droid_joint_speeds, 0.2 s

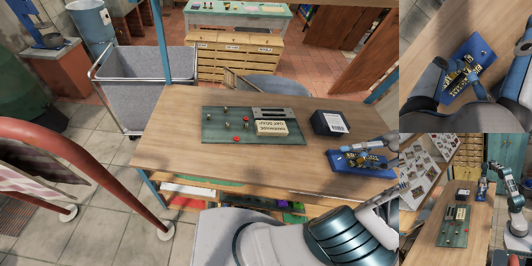R joints 75 -20 42 64 -62 81 6, 418 -425 85, 0 24 -97, 100 1 1, 14, tips 0 -16 158, 126 0 136, 0 17 158, -126 0 136. Torso joints 546. Base. Camera 14 173 651, 60 9 -79, 15 -99 0

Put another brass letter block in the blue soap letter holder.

[-0.87, 1.27, 0.19, -0.02, -0.29, -0.02, -0.12, 1.00, 0.000, 0.000, 0.000, 0.000, 0.000, 0.000, 0.000, 0.000, 0.000, 0.000, 0.000, 0.000, 0.074, 0.000, 0.000, 0.00]
